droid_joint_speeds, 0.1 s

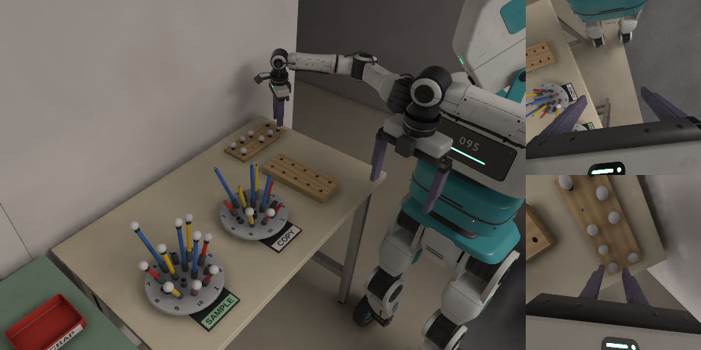R joints 109 125 -101 76 -102 92 -21, 78 -743 68, 0 0 -100, -46 -89 0, 42. L joints 128 7 -93 83 -52 96 -102, 372 -29 356, 0 0 -100, 0 100 0, 128. Torso joints 394. Base. Camera 1049 285 988, -50 -57 -65, -75 66 0

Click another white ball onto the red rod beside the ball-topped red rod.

[0.07, 0.00, -0.29, -0.07, 0.02, -0.25, -0.01, 0.67, 0.00, 0.01, 0.00, 0.01, 0.00, 0.00, 0.00, 0.00, 0.000, 0.000, 0.000, 0.00]
